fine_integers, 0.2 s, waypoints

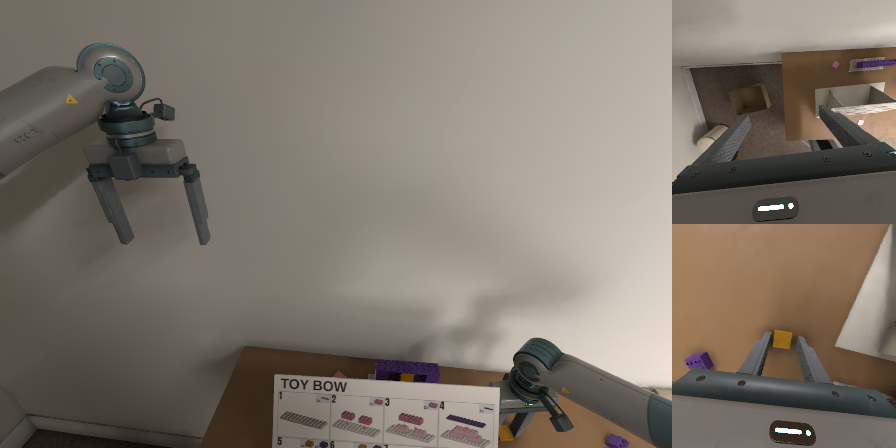R 538 -392 773, 0 0 -100, -7 100 0, 48. L 599 312 1279, 0 0 -100, 0 -100 0, 128. Base. Camera 147 1 1568, 86 2 -50, 2 -100 0
53783,-39204,77327,1121,-31370,8,4765,59857,31187,127872,-31416,-5,35,12800,0,0,0

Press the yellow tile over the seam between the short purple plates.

53772,-39217,77296,1124,-31437,-4,4765,59860,31193,127866,-31422,-5,42,12800,-23,-17,-5
